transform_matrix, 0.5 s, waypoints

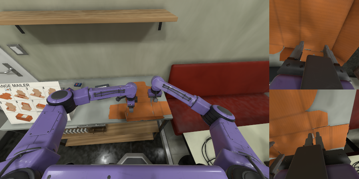R 539 -147 42, 0 0 -100, 6 -100 0, 14. L 484 27 35, -1 1 -100, -100 -5 1, 70. Base. Camera 127 -2 661, 65 0 -76, 0 -100 0
right matrix: 0.998 0.062 0.002 0.539 0.062 -0.998 0.000 -0.147 0.002 0.000 -1.000 0.042; gripper: 0.014
left matrix: 0.050 -0.999 -0.010 0.484 -0.999 -0.050 0.006 0.027 -0.006 0.010 -1.000 0.035; gripper: 0.070
base: 0.000 0.000 0.000

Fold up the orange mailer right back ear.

right matrix: 0.998 0.065 -0.001 0.582 0.065 -0.998 -0.003 -0.232 -0.001 0.003 -1.000 0.044
left matrix: 0.050 -0.999 -0.007 0.485 -0.999 -0.050 0.005 0.028 -0.006 0.007 -1.000 0.007
base: 0.001 0.000 0.000
